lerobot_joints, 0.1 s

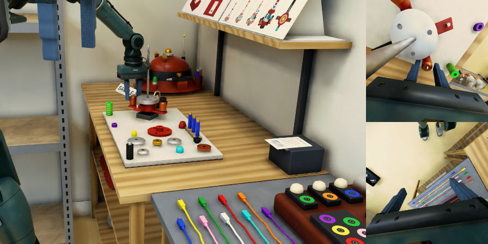R joints 116 46 -93 114 -68 97 -111, 381 -169 1176, 0 0 -100, 0 100 0, 110. L joints 39 93 -93 56 130 -49 77, 184 734 846, 0 0 -100, -77 -64 0, 34. Torso joints 470. Base. Camera 659 -739 1273, -18 93 -32, 98 20 4
{"right_j1.pos": 115.6, "right_j2.pos": 46.3, "right_j3.pos": -93.2, "right_j4.pos": 114.4, "right_j5.pos": -67.5, "right_j6.pos": 96.6, "right_j7.pos": -111.1, "right_grip.pos": 100, "left_j1.pos": 38.7, "left_j2.pos": 93.0, "left_j3.pos": -93.2, "left_j4.pos": 56.4, "left_j5.pos": 130.0, "left_j6.pos": -49.2, "left_j7.pos": 77.4, "left_grip.pos": 31, "t1.pos": 469.6, "forward.pos": 0.0, "left.pos": 0.0, "turn_left.pos": 0.0}

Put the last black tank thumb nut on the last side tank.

{"right_j1.pos": 115.6, "right_j2.pos": 46.3, "right_j3.pos": -93.2, "right_j4.pos": 114.4, "right_j5.pos": -67.5, "right_j6.pos": 96.6, "right_j7.pos": -111.1, "right_grip.pos": 100, "left_j1.pos": 39.8, "left_j2.pos": 97.3, "left_j3.pos": -90.1, "left_j4.pos": 60.8, "left_j5.pos": 125.8, "left_j6.pos": -51.9, "left_j7.pos": 79.7, "left_grip.pos": 34, "t1.pos": 469.6, "forward.pos": -0.1, "left.pos": 0.1, "turn_left.pos": 0.0}
